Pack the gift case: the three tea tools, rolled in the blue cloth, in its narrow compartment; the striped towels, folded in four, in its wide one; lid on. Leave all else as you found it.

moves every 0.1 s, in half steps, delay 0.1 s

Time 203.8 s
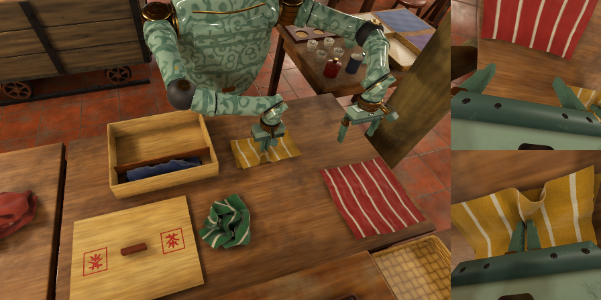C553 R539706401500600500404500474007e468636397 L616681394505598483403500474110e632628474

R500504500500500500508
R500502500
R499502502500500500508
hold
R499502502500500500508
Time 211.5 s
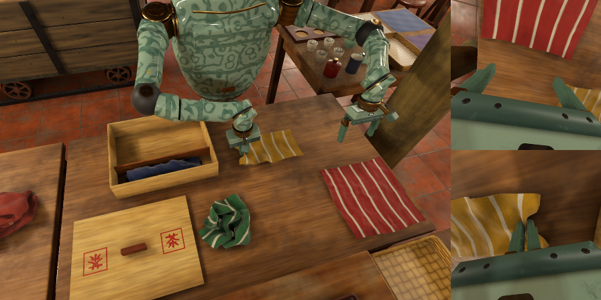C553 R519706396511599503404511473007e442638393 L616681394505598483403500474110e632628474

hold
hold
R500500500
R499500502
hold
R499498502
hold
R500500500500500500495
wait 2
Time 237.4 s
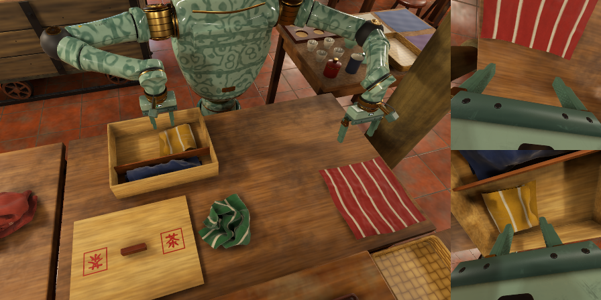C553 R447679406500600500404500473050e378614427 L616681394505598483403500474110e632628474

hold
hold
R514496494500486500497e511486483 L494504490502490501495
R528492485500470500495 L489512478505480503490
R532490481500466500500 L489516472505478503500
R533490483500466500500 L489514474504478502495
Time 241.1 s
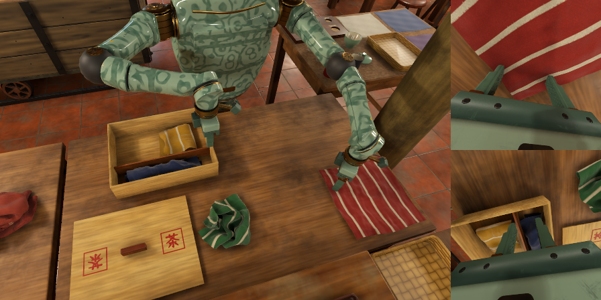C553 R487674385500600500527500404036e415611397 L603705366500600500451500413080e598637436

hold
L500500500
L500504500
L499504502
L499506502
hold
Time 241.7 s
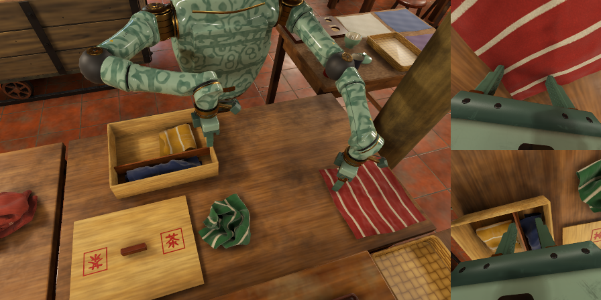C553 R487674385500600500527500404036e415611397 L603706366500600500450500413080e598637436

hold
L494504504
L487504507
L481504511
L475504514
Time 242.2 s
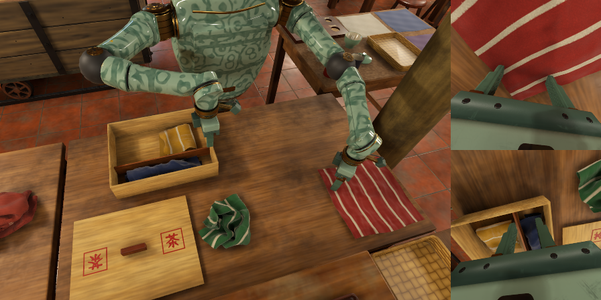C553 R487674385500600500527500404036e415611397 L601706366500600500450500413080e599638437

L467504517
L460504520
L460504522
L460506522
L460506522
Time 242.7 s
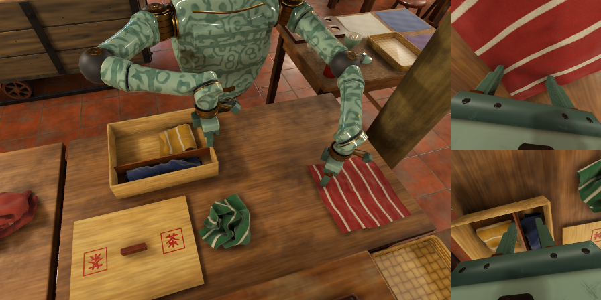C553 R487674385500600500527500404036e415611397 L593706370501600500450500413080e604638440

L457504523
L459504524
L460504522
L460504522
L458504521
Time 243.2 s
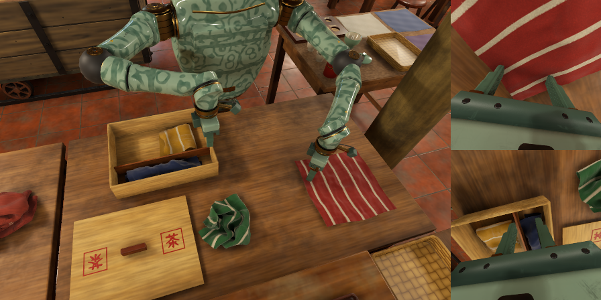C553 R487674385500600500527500404036e415611397 L581706376501600500450500413080e606638442

L457504523
L459506524
L460504522
L460504522
L460506522
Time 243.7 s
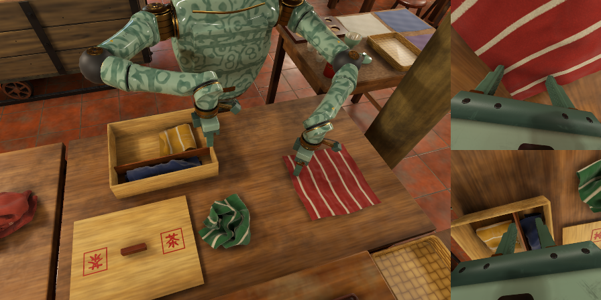C553 R487674385500600500527500404036e415611397 L570706381501600500450500413080e606639442

L457504523
L457504523
L460506522
L460504522
L459504524
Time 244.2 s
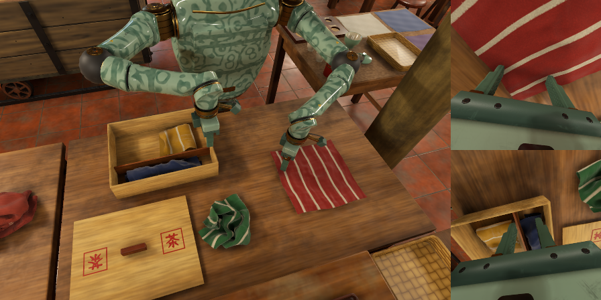C553 R487674385500600500527500404036e415611397 L559706387501600500450500413080e605639441

L457504523
L458504521
L460504522
L460504522
L459504524
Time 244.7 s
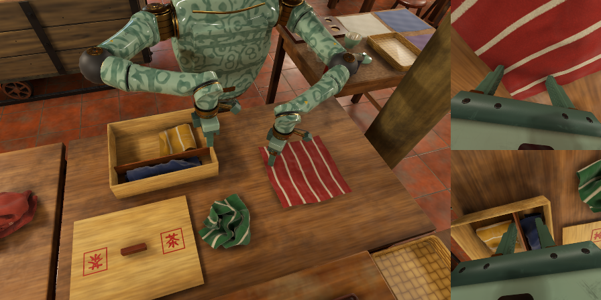C553 R487674385500600500527500404036e415611397 L550706391501600500450500413080e602639439

L459504524
L460504522
L460504520
L466504518
L471504517
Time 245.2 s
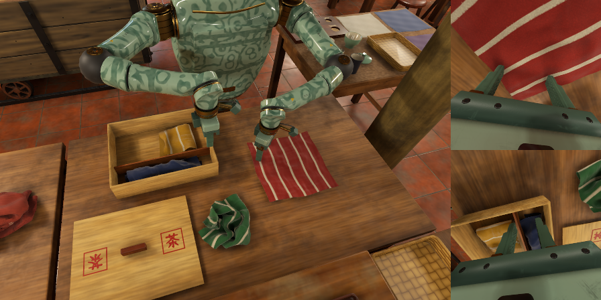C553 R487674385500600500527500404036e415611397 L539706397501600500450500413080e597639436

L478504513
L483504511
L490504506
hold
hold
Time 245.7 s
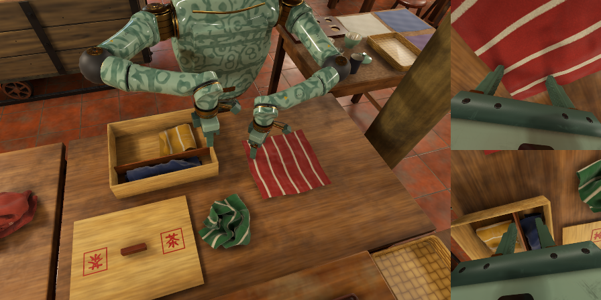C553 R487674385500600500527500404036e415611397 L534706399501600500450500413080e595639435

R500500500 L504490502499506502500
R501500498 L509476500499512502500
R503498499 L511468497499514502500
R504498500 L510468498500516500495
R510500498 L521474497500524500500
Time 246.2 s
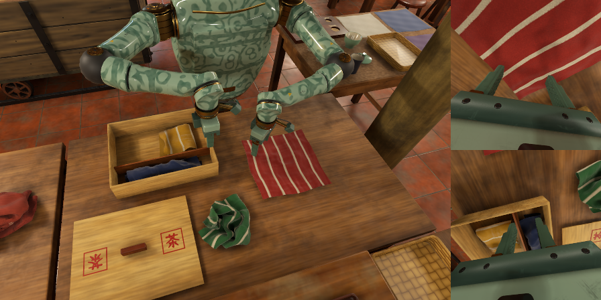C553 R487674384500600500527500404036e416611397 L535701399499600500443499418080e597636435

R514502498 L533484497500530500495
R519504498 L535488498500534500500
R519504498 L535488498500534500495
R518504500 L536488496500534500500
R518502500 L535490498501534498495
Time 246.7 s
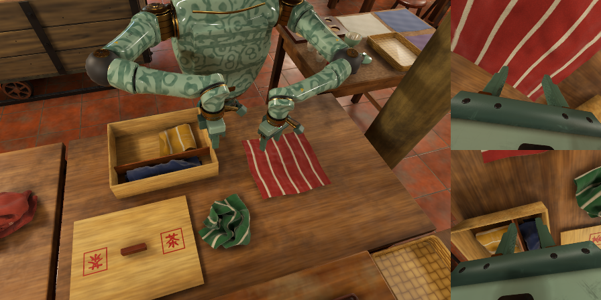C553 R491675384500600500527500404036e420612395 L544696398499600500421499439065e603634439

R517502497 L535490498501532498500
R517502497 L536488496500534500496
R518502500 L535488498500534500500
R518502500 L537488499500534500495
R517504497 L535488498500532500500
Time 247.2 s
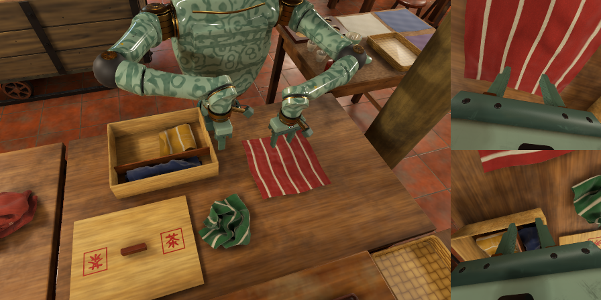C553 R496676383500600500526500404036e425612394 L554693397499600500405499468051e609634443

R517504497 L536488496500532500495
R518502500 L536488496500534500500e513506514
R518502500 L537488499499534497495
R519502498 L535488498498534499500
R519504498 L536488496500534500495
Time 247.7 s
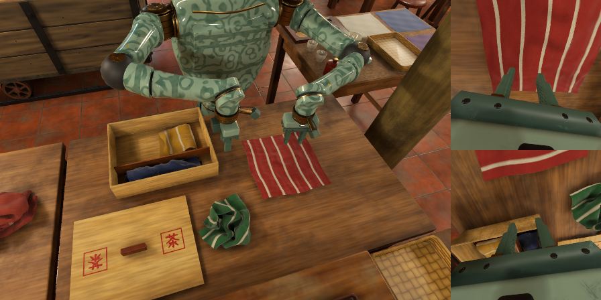C553 R501677382500600500526500404036e429613393 L564690396500600500400500500041e613635448

R517504497 L536490496501534498500
R519504498 L535490498500534500500
R522504500 L525492499500534500500
R527508500 L518496500500532500500
R530510499 L513498497500534500500
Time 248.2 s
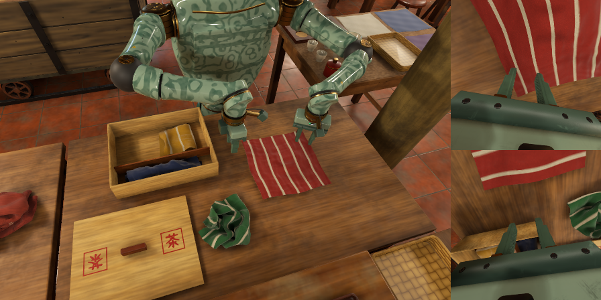C553 R507678382500600500526500404036e435614392 L572688395499600501404499529036e617635451

R530510498 L513500497498534499500
R531510500 L513500497498532499500
R531510500 L513500500501532498500
R530510499 L513498500501534498500
R530510499 L513498497500534500500
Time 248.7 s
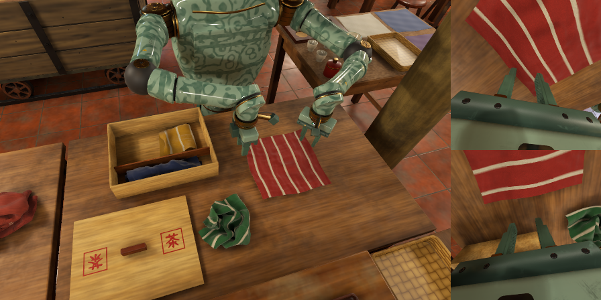C553 R516681381500600500526500404036e444616391 L576688395500600501421500561036e618636453

R531510500 L514500498500532500500
R531510500 L514500498500534500500
R530510499 L514498498498534499500
R530510499 L512498499498532499500
R530510499 L512500499500534500500e500514504
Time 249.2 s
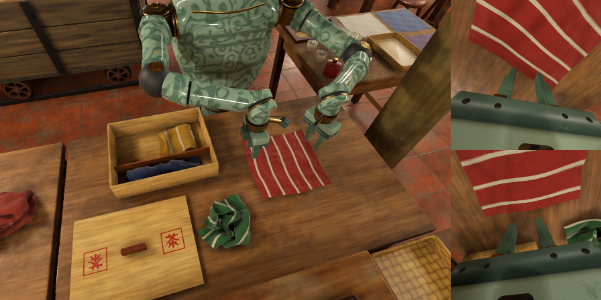C553 R525685381500600501526500404036e453619392 L580688394500600500445500583036e618638454

R530510499 L514500498500534500500
R530510499 L512500499500532500500
R529508501 L512498499500530500500
R518504500 L506498501500520500500
L502498501
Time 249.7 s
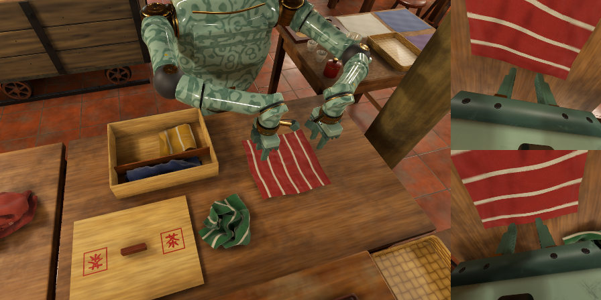C553 R533687381500600500527500404036e461621393 L584688393500600501472499596036e619640455

hold
hold
R499516502499500502500e504502502 L496516498
R497534501 L493534496
R496540498 L489540495
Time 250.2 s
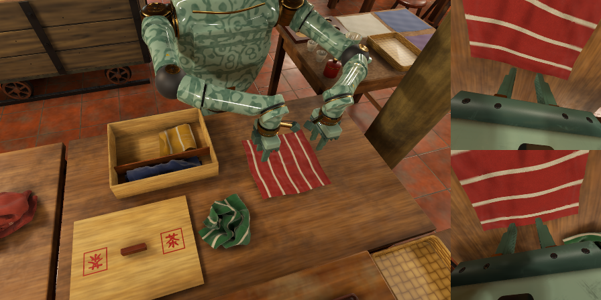C553 R533690381500600500526500404036e462622394 L583690393500600501473499596036e618641455

R496540498 L489538495
R496538500 L491536495
R496538500 L491536495497500501500
R496538498 L491538495
R497536501 L491536495
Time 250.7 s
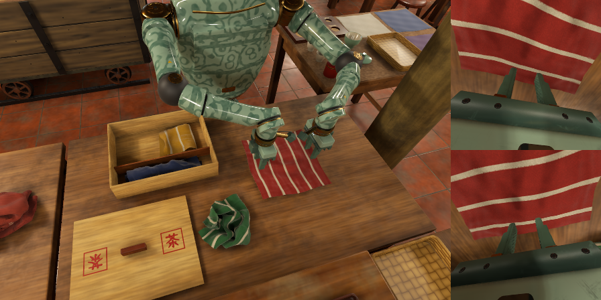C553 R532700381500600500526500404036e463629394 L581700392500600500473500596036e615648455

R497522501 L495522497
R498506499498498499500
L499498502
hold
hold
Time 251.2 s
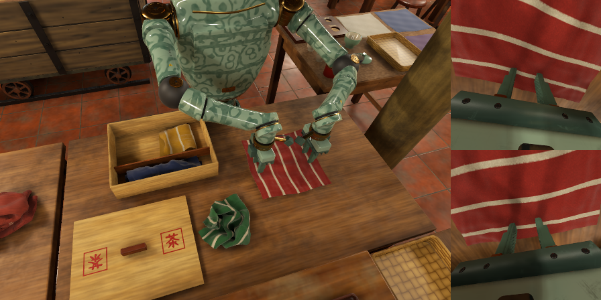C553 R531705380500600500527500404036e463632395 L580705391500600500473500596036e613650455

R499498502
R499500502 L499500502
R499502502 L499502502
R499504502 L499504502
L500504500
R500504500 L500506500
hold
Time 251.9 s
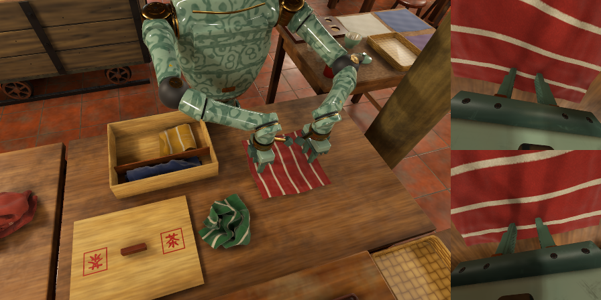C553 R531706380500600500527500404036e463632395 L580706391500600500473500596036e613651455

R502504501500500500493 L500504500500500500494
hold
hold
R500504500
R500504500500500500494 L499504502500500500493
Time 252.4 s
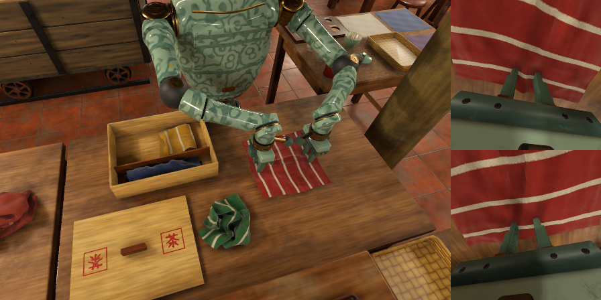C553 R531706381500600500527500404030e463633395 L580706391500600500473500596030e613651455

hold
hold
hold
R500502500498502499494 L500506500500500500495
hold
R500504500500500500500 L502504501
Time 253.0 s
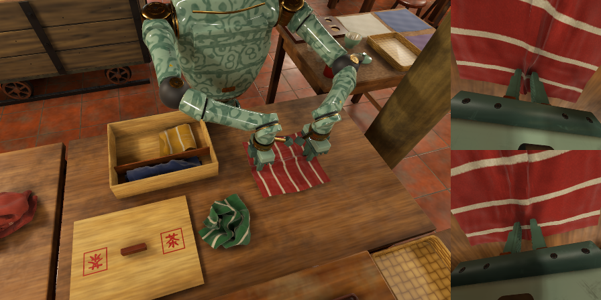C553 R531706381500600500527500404018e463633395 L580706391500600500473500596018e613651455

hold
hold
hold
hold
hold
hold
L500506500
hold
hold
L500504500
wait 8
L500506500
hold
hold
L500504500
hold
hold
hold
hold
hold
hold
L500506500
hold
hold
R500506500 L500504500
hold
R500504500
hold
hold
hold
hold
L500506500
hold
hold
L500504500
hold
hold
hold
hold
hold
R500504500500500500494 L500506500500500500493
hold
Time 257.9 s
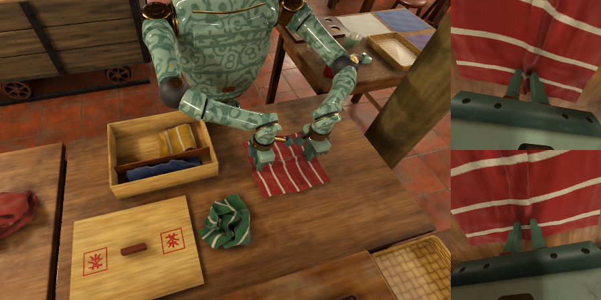C553 R531706381500600500527500404018e463633395 L580706391500600500473500596018e613651455

hold
L501504503
hold
R498504499
R498504499500500500496 L500506500500500500497
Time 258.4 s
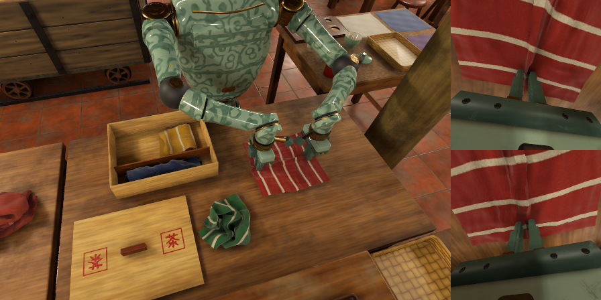C553 R532706381500600500527500404012e463633395 L580706391500600500473500596011e613651455

L500506500500500500497
R500504500499500502497 L501506503500500500497
hold
L502504501
hold
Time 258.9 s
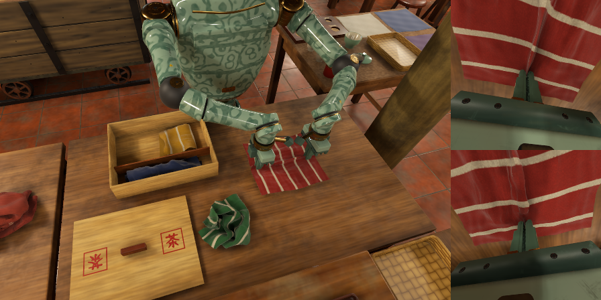C553 R532706381500600500527500404002e463633395 L580706391500600499473501596002e613651455

L502506501
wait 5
L502504501
hold
hold
L502506501
hold
hold
hold
hold
L502504501
hold
hold
L502506501
hold
hold
hold
L502504501
hold
hold
L502506501
hold
hold
hold
hold
L502504501
hold
hold
L502506501
hold
hold
hold
L502504501
hold
hold
L502506501
hold
hold
hold
hold
L502504501
hold
hold
L502506501
hold
hold
hold
L502504501
hold
hold
R498496499500500500500 L502496501
R498486499 L502486501
R498478499 L502478501
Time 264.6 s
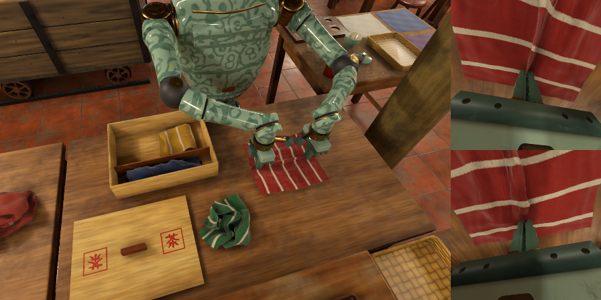C553 R532706380500600500527500404002e463632395 L580706391500600499473500596002e613651455

R497474501 L501476503501500498500
R498476499 L501478503
R498476499 L500476500
R500466500 L501466498
R499456497 L502456501
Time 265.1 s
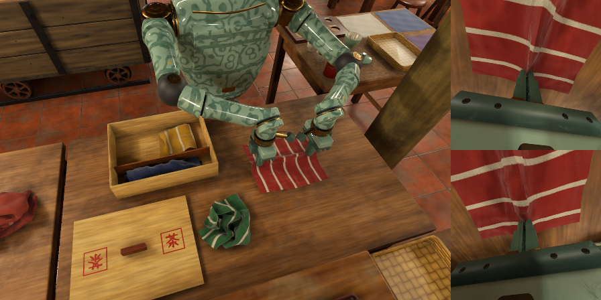C553 R532700380500600500527500404002e462629394 L580700391500600500473500596002e614647454

R499452497 L502454501
R499454497 L500454500
R500454500 L500452500
R500454500 L502454501
R500452500 L502454501
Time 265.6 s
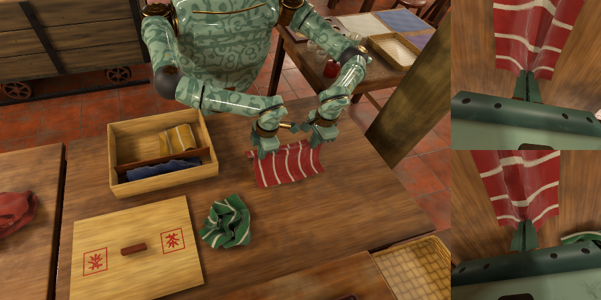C553 R532687379500600499527499404002e461621393 L580687390500600500473500596002e616640452

R501454498 L500454500
R499454497 L500452500
R498456499 L500456500
R500472500 L500472500
R500492500
